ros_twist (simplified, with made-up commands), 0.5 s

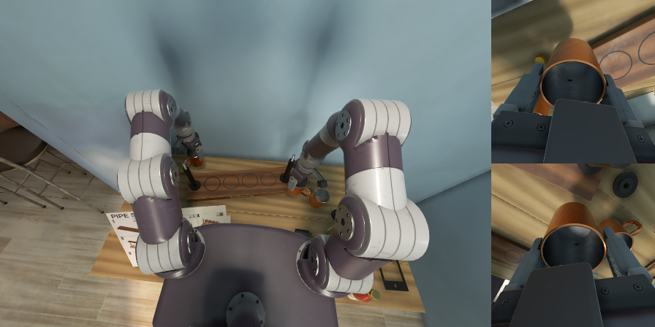R 386 -185 199, 1 -1 -100, 70 -71 1, 78. L 503 305 182, 1 1 -100, -49 -87 -2, 79. Base. Camera 13 7 890, 54 5 -84, 9 -100 0

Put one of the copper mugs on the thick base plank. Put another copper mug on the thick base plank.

right_twist: {linear: {x: 0.022, y: 0.221, z: -0.041}, angular: {x: -0.01, y: 0.00, z: -0.59}}
right_gripper: {position: 0.063}
left_twist: {linear: {x: -0.035, y: -0.105, z: 0.007}, angular: {x: -0.02, y: -0.01, z: 1.16}}
left_gripper: {position: 0.063}
cmd_vel: {linear: {x: 0.000, y: 0.000}, angular: {z: 0.000}}
